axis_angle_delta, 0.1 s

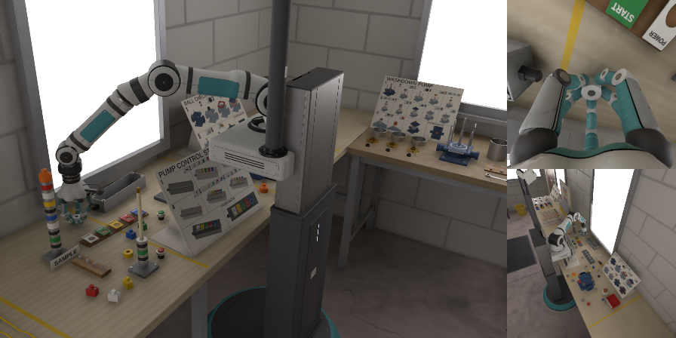R 574 436 810, 0 0 -100, 52 86 0, 26, tips 0 -20 146, 20 -7 146, 12 17 146, -13 17 147, -20 -6 146. Base. Camera -692 1415 1744, 45 -78 -43, -86 -51 4

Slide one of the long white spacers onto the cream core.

position: -2.6 0.4 3.8; rotation: -0.04 0.04 1.00 1.5; gripper: 1.0; thumb: 0.0 1.6 -0.9; index: -2.0 0.7 -1.1; middle: -1.4 -1.9 -1.2; ring: 1.5 -1.9 -1.3; little: 2.1 0.7 -1.2
base: 0.0 0.0 0.0
